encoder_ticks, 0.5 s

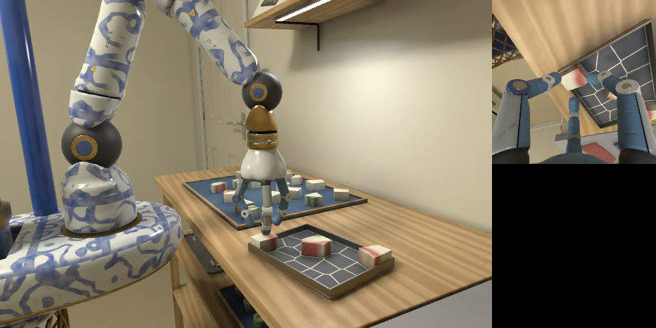R joints 17 15 -17 128 6 40 14, 351 -181 63, -2 0 -100, 63 -78 -2, 44, tips 0 -30 147, 26 15 146, -26 15 146. Torso joints 527. Base. Camera 61 -760 310, 40 90 -19, 91 -41 -4
2237,2214,1860,3499,2115,2499,2205,44,0,-30,147,26,15,146,-26,15,146,527,0,0,2048

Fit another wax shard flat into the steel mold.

2115,2199,1933,3490,2090,2518,2275,53,0,-35,147,30,17,146,-30,17,146,527,0,0,2048
